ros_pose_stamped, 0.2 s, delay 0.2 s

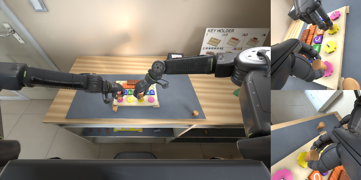R 445 -33 69, 0 -1 -100, -35 94 -1, 20, tips 11 22 104, 20 55 105, 6 56 105, -9 36 47, -18 35 43. L 443 95 69, -1 2 -100, -67 74 2, 20, tips 12 -24 104, 21 -57 105, 5 -57 105, -9 -36 47, -18 -35 42. Base. Head 0 54. Camera 127 1 570, 59 0 -81, 0 -100 0
right_pose: {position: {x: 0.4452, y: -0.0333, z: 0.0695}, orientation: {x: -0.176, y: 0.984, z: -0.006, w: 0.000}}
right_gripper: {position: 0.0203}
right_thumb: {thumb_x: 0.0107, thumb_y: 0.0225, thumb_z: 0.1042}
right_index: {index_x: 0.0201, index_y: 0.0551, index_z: 0.1050}
right_middle: {middle_x: 0.0056, middle_y: 0.0556, middle_z: 0.1047}
right_ring: {ring_x: -0.0086, ring_y: 0.0356, ring_z: 0.0469}
right_little: {little_x: -0.0183, little_y: 0.0350, little_z: 0.0428}
left_pose: {position: {x: 0.4433, y: 0.0955, z: 0.0691}, orientation: {x: 0.359, y: -0.933, z: -0.010, w: 0.003}}
left_gripper: {position: 0.0200}
left_thumb: {thumb_x: 0.0124, thumb_y: -0.0244, thumb_z: 0.1041}
left_index: {index_x: 0.0206, index_y: -0.0566, index_z: 0.1054}
left_middle: {middle_x: 0.0047, middle_y: -0.0575, middle_z: 0.1048}
left_ring: {ring_x: -0.0087, ring_y: -0.0359, ring_z: 0.0468}
left_little: {little_x: -0.0184, little_y: -0.0352, little_z: 0.0424}
base: {forward: 0.0000, left: 0.0000, turn_left: 0.000}
head: {pan: 0.001, tilt: 0.941}

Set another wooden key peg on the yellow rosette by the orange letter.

right_pose: {position: {x: 0.4453, y: -0.0335, z: 0.0691}, orientation: {x: 0.084, y: 0.996, z: 0.001, w: -0.001}}
right_gripper: {position: 0.0054}
right_thumb: {thumb_x: 0.0137, thumb_y: 0.0355, thumb_z: 0.1012}
right_index: {index_x: 0.0190, index_y: 0.0501, index_z: 0.1030}
right_middle: {middle_x: 0.0056, middle_y: 0.0496, middle_z: 0.1027}
right_ring: {ring_x: -0.0087, ring_y: 0.0358, ring_z: 0.0466}
right_little: {little_x: -0.0179, little_y: 0.0346, little_z: 0.0432}
left_pose: {position: {x: 0.4455, y: 0.0964, z: 0.0688}, orientation: {x: 0.110, y: -0.994, z: -0.001, w: 0.000}}
left_gripper: {position: 0.0051}
left_thumb: {thumb_x: 0.0147, thumb_y: -0.0343, thumb_z: 0.1011}
left_index: {index_x: 0.0196, index_y: -0.0499, index_z: 0.1039}
left_middle: {middle_x: 0.0047, middle_y: -0.0496, middle_z: 0.1018}
left_ring: {ring_x: -0.0090, ring_y: -0.0353, ring_z: 0.0466}
left_little: {little_x: -0.0181, little_y: -0.0352, little_z: 0.0423}
base: {forward: -0.0001, left: 0.0001, turn_left: 0.001}
